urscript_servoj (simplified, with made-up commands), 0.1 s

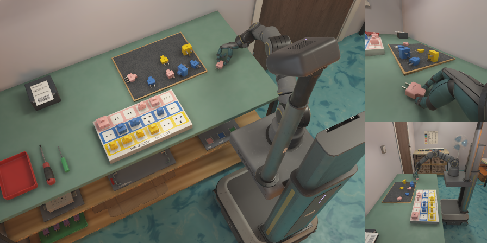R joints 16 61 -3 69 60 68 -72, 555 10 12, -35 50 -79, 82 57 0, 10, tips 13 23 105, 13 54 106, 5 37 62. Torso joints 485. Base. Camera -448 663 1415, 48 -21 -85, -44 -90 -3
servoj([0.2773, 1.0563, -0.0505, 1.2111, 1.0413, 1.1926, -1.2589])
rq_move(223)
set_thumb([0.013, 0.023, 0.105])
set_index([0.013, 0.054, 0.106])
set_middle([0.005, 0.037, 0.062])
set_torso([0.485])
set_base([0.000, 0.000, 0.0000])

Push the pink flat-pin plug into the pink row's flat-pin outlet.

servoj([0.2764, 1.0574, -0.0502, 1.2102, 1.0414, 1.1918, -1.2582])
rq_move(255)
set_thumb([0.013, 0.027, 0.105])
set_index([0.013, 0.049, 0.106])
set_base([0.000, 0.000, 0.0001])
